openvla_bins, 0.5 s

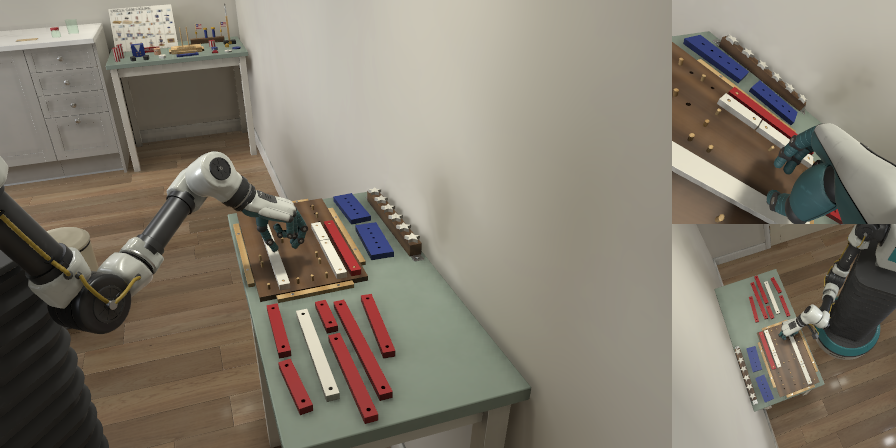R -110 40 1152, 15 86 49, 96 -25 15, 26, tips 15 26 125, 23 67 126, 6 68 126, -10 41 63, -22 39 58. Base. Camera 663, -4 -87 -49

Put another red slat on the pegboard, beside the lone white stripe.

193 161 64 130 131 130 69 128 128 128 128 128 128 128 128 128 128 128 129 128 128 129 128 128 128
